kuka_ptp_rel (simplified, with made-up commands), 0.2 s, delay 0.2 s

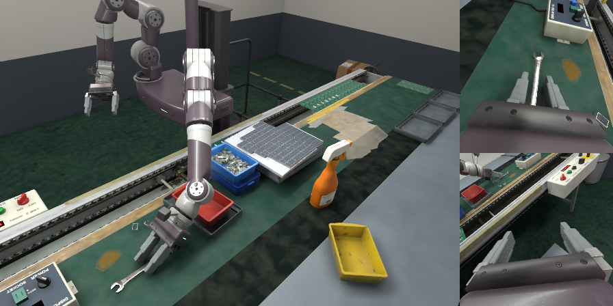R joints 12 -16 64 122 -70 -57 -165, 350 -71 883, 52 69 -50, 77 -64 -7, 94. L joints 51 48 58 19 76 40 74, 560 582 790, 82 2 -57, 2 -100 0, 34. Torso joints 600. Camera 759 1053 1474, -58 -57 -58, -72 69 4

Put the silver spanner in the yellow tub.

L: PTP_REL {A1 0.02, A2 -0.06, A3 0.05, A4 0.01, A5 0.01, A6 0.00, A7 -0.02}
L: GRIP(0.0)
